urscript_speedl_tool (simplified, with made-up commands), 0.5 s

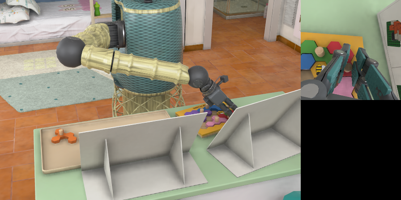R 321 794 1379, 66 73 16, 23 0 -97, 15. Camera 853, -1 47 88, 100 2 0

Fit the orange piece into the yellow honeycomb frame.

speedl(in_tool([0.000, 0.000, 0.000, 0.00, 0.00, 0.00]), a=5)
rq_move(183)
